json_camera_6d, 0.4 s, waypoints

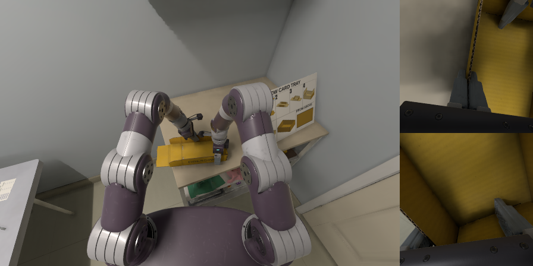R 96 110 822, 6 65 75, 16 -75 64, 94. L -22 29 866, 41 51 76, 11 80 -59, 6. Base. Camera 735, 0 -62 -78
{"right": {"position": [0.096, 0.110, 0.822], "rotation": [-0.985, -0.085, 0.153, 0.164, -0.751, 0.639], "gripper": 0.094}, "left": {"position": [-0.022, 0.029, 0.866], "rotation": [0.905, -0.325, -0.274, 0.107, 0.798, -0.594], "gripper": 0.006}, "base": [0.000, 0.000, 0.000]}

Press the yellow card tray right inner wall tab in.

{"right": {"position": [0.109, 0.115, 0.828], "rotation": [-0.979, -0.104, 0.176, 0.194, -0.743, 0.641], "gripper": 0.094}, "left": {"position": [-0.027, 0.034, 0.870], "rotation": [0.912, -0.308, -0.269, 0.099, 0.804, -0.586], "gripper": 0.000}, "base": [0.000, 0.000, 0.000]}
